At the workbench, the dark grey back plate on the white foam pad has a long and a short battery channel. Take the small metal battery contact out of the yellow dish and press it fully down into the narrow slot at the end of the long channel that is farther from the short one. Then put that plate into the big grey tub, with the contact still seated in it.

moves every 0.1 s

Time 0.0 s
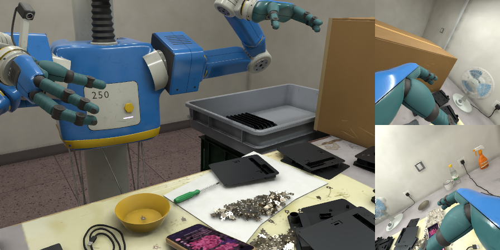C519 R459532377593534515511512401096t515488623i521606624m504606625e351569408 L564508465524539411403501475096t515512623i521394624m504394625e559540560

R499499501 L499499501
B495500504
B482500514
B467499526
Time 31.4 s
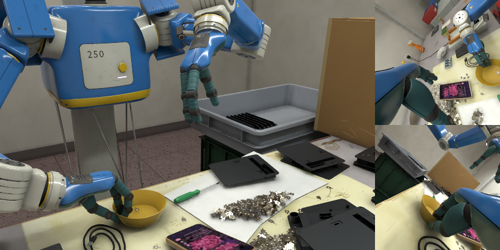C519 R461595393539589523577454544000t515540624i521552626m505554625e369564427 L503543400519598491542500591096t515513623i521394624m504394625e541520495

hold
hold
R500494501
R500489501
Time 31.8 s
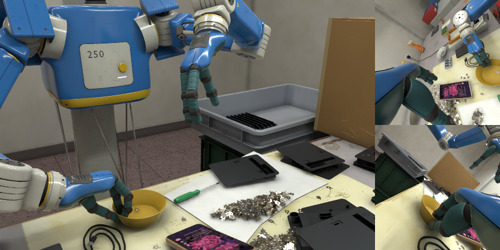C519 R461595393539589523577454544000t515540624i522551626m505553625e369564427 L503543400519598491542500591096t515513623i521394624m504394625e541520495

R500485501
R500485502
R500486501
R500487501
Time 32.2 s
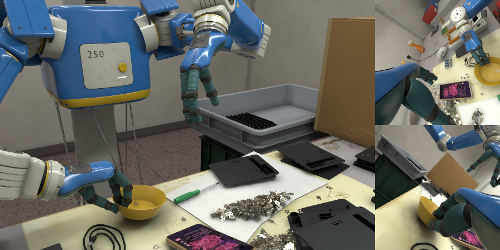C519 R461590393539589523577455544000t515540624i522551626m505554625e368562426 L503543400519598491542500591096t515513623i521394624m504394625e541520495

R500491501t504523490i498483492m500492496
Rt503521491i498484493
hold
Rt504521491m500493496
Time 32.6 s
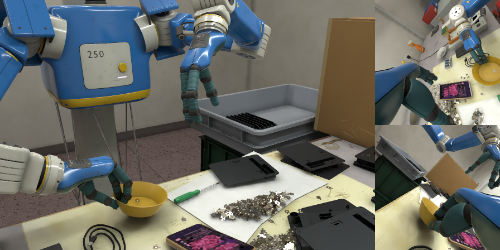C519 R461588393539589523577455544000t514540624i518552626m504553625e368561425 L503543400519598491542500591096t515513623i521394624m504394625e541520495

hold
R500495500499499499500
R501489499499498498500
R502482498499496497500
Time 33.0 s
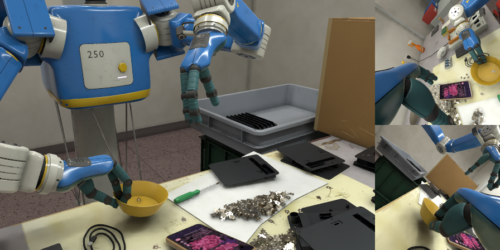C519 R461586392540589523576454546000t514540624i518552626m503552625e368561425 L503543400519598491542500591096t515513623i521394624m504394625e541520495

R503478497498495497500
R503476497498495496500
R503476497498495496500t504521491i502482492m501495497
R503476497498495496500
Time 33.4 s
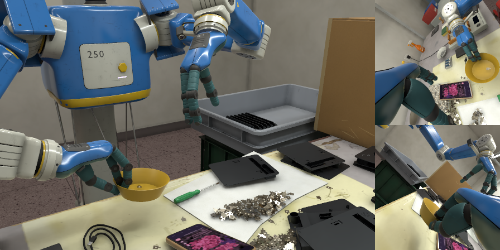C519 R462578390543587524570451552000t514540624i518552626m503553625e371557422 L503543400519598491542500591096t515513623i521394624m504394625e541520495

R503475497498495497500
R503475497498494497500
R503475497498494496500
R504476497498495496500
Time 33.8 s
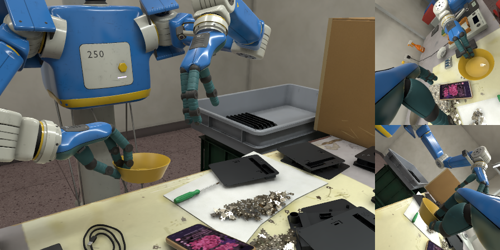C519 R463568389545586525564450559000t514540624i518552626m504553625e375552419 L503543400519598491542500591096t515513623i521394624m504394625e541520495

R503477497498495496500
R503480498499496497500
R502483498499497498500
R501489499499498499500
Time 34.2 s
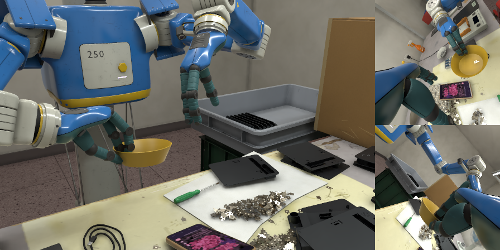C519 R465560387547584526558448563000t514540624i518552626m504553625e378548417 L503543400519598491542500591096t515513623i521394624m504394625e541520495

R501493500
hold
hold
Rt503520491i501482492m501494497
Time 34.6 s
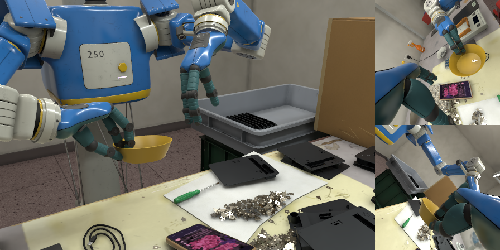C519 R465559387548584526557448564000t514540624i518552626m504553625e379547416 L503543400519598491542500591096t515513623i521394624m504394625e541520495

hold
R500499501500499499500
R500499501499498499500i499484493
R500498501499498500500
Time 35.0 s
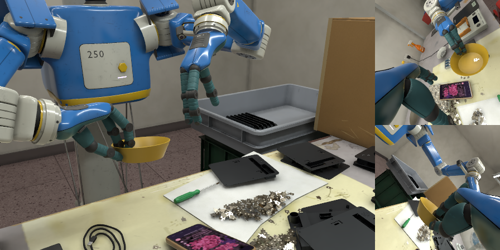C519 R465559387548584526556448565000t514540624i520551626m505554625e379547416 L503543400519598491542500591096t515513623i521394624m504394625e541520495

R501498501499498500500
R501498501499498500500i502482492
R501498501498498500500
R500498500498498500500
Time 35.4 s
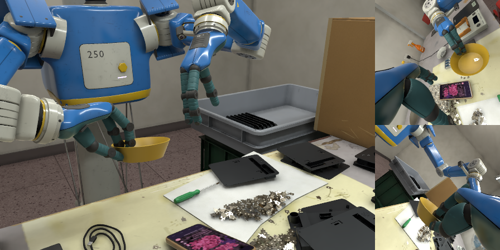C519 R465559387547584526554449567000t514540624i523550626m505554625e381546416 L503543400519598491542500591096t515513623i521394624m504394625e541520495

R500498500499497499500i497487494m500492496
R500498501499497499500
R501498501499498500500
R501498501498498500500
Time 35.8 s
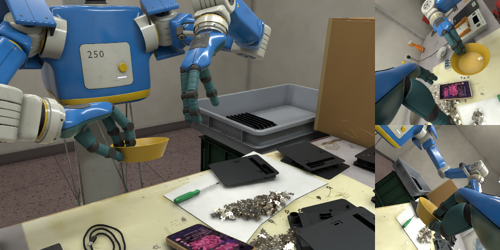C519 R466559386547584526551450570000t514540623i521551626m504554625e382545415 L503543400519598491542500591096t515513623i521394624m504394625e541520495

Rt504521492i498485494
R500498501499498500500
R500498500499498500500t505521492i500483493
R500498500499498500500i502482492m500494497
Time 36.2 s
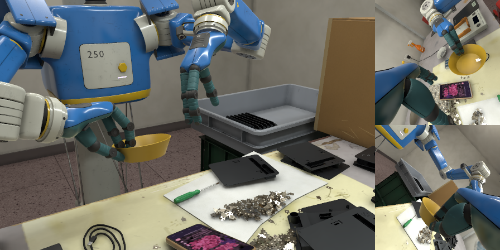C519 R466559386546585526549451572000t513539624i517551626m504552624e384544415 L503543400519598491542500591096t515513623i521394624m504394625e541520495

R501498501499498499500
R501498501498498499500
R500498501498498500500t505522491i499486494
hold
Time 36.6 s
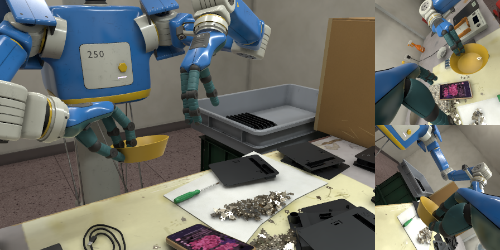C519 R466559386546585526547452574000t515539624i521550626m504553625e385543414 L503543400519598491542500591096t515513623i521394624m504394625e541520495

hold
R500498502499500499500
hold
hold
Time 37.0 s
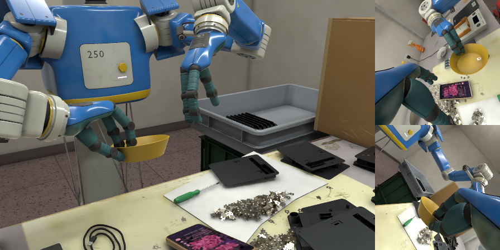C519 R466559386546585525546453575000t515539624i521551626m504553625e385543414 L503543400519598491542500591096t515513623i521394624m504394625e541520495

R500498501499500500500
hold
R500498502499500499500
R499499502499500499500
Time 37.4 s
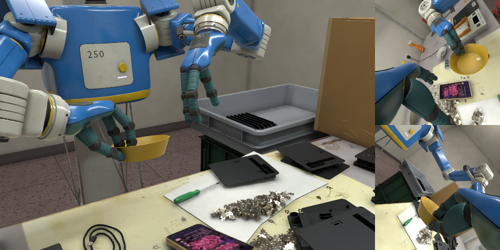C519 R466558386547585524546453575000t515539624i521551626m504553625e384543414 L503543400519598491542500591096t515513623i521394624m504394625e541520495

Re503503501
R499498501499500500500
R500498502499500499500
hold
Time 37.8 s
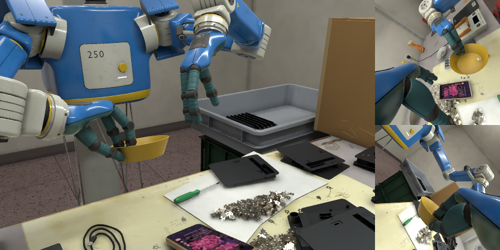C519 R466559386547585523546454576000t515539624i521551626m504553625e384544415 L503543400519598491542500591096t515513623i521394624m504394625e541520495

R500498501499500499500
hold
R500498501499500500500
R500498502499500500500
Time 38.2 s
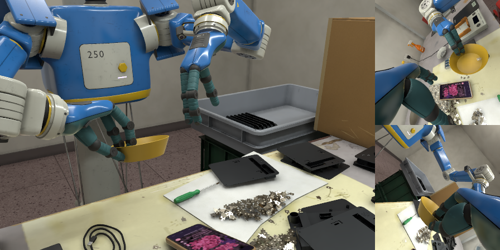C519 R466559386548585522546454576000t515539624i521551626m504553625e384544415 L503543400519598491542500591096t515513623i521394624m504394625e541520495

hold
R499498502499500499500
hold
R499499501499500500500
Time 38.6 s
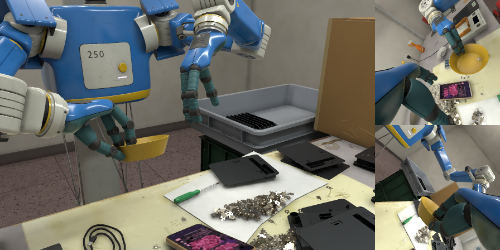C519 R466558386549585521545455577000t515539624i521551626m504553625e383545415 L503543400519598491542500591096t515513623i521394624m504394625e541520495

R500499501499500500500
R500498502
R500498502499500499500
hold
